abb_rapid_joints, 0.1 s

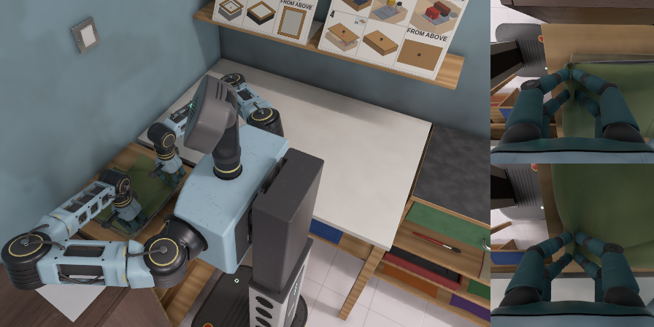R joints 75 44 -87 122 76 -89 78, 372 -114 61, 1 0 -100, 100 0 1, 1, tips 18 -7 131, 19 10 131, -19 10 132, -19 -7 131. L joints 99 37 -112 120 -92 72 83, 373 96 60, 0 0 -100, 100 1 0, 1, tips 19 7 131, 19 -10 131, -19 -9 131, -19 9 130. Torso joints 660. Base. Camera -263 458 1072, 33 -57 -75, -87 -49 -2
T_ROB_R: MoveAbsJ [74.9,44.1,-87.2,122.5,76.2,-89.1,78.1], vmax, fine, tool0;
T_ROB_R: g_MoveTo 1.2;
T_ROB_R: Set_thumb [18.4,-7.0,130.8];
T_ROB_R: Set_index [18.6,10.4,131.0];
T_ROB_R: Set_middle [-18.6,9.7,131.6];
T_ROB_R: Set_ring [-18.6,-6.9,131.0];
T_ROB_L: MoveAbsJ [99.1,36.8,-111.8,120.5,-92.4,72.3,83.1], vmax, fine, tool0;
T_ROB_L: g_MoveTo 1.1;
T_ROB_L: Set_thumb [18.5,7.1,131.0];
T_ROB_L: Set_index [18.6,-10.3,130.9];
T_ROB_L: Set_middle [-18.6,-9.0,130.6];
T_ROB_L: Set_ring [-18.6,9.3,130.3];
Set_torso [659.7];
Set_base [0.0,0.0,0.0];

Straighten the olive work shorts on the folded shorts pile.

T_ROB_R: MoveAbsJ [74.8,44.0,-87.3,122.4,76.2,-89.0,78.1], vmax, fine, tool0;
T_ROB_R: g_MoveTo 12.1;
T_ROB_R: Set_thumb [18.4,-15.0,130.9];
T_ROB_R: Set_index [18.6,14.4,131.0];
T_ROB_R: Set_middle [-18.6,14.7,130.6];
T_ROB_R: Set_ring [-18.6,-14.9,131.0];
T_ROB_L: MoveAbsJ [99.0,36.7,-111.8,120.4,-92.4,72.3,83.0], vmax, fine, tool0;
T_ROB_L: g_MoveTo 12.3;
T_ROB_L: Set_thumb [18.5,15.0,131.0];
T_ROB_L: Set_index [18.6,-13.7,131.2];
T_ROB_L: Set_middle [-18.6,-14.9,130.6];
T_ROB_L: Set_ring [-18.6,13.6,131.2];
Set_base [0.1,0.1,0.0];
